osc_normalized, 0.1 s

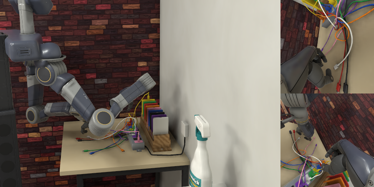R 462 -104 189, 12 37 -92, -34 89 31, 11, tips 15 29 125, 16 65 125, 6 44 74, -10 40 66, -21 39 59. L 306 55 30, -12 47 -88, -91 -39 -8, 11, tips 17 -28 106, 17 -66 107, 7 -44 74, -10 -40 65, -21 -39 59. Base. Camera -228 -1751 739, 41 88 -26, 91 -42 -1

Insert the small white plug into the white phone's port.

[0.000, 0.000, 0.000, 0.000, 0.000, 0.000, 0.79, 0.000, 0.000, 0.000, 0.000, 0.000, 0.000, 0.000, 0.000, 0.000, 0.000, 0.000, 0.000, 0.000, 0.000, 0.000, -0.003, 0.002, 0.006, 0.000, 0.000, 0.000, 0.76, 0.000, 0.000, 0.000, 0.000, 0.000, 0.000, 0.000, 0.000, 0.000, 0.000, 0.000, 0.000, 0.000, 0.000, 0.000, 0.000, 0.000, 0.000]
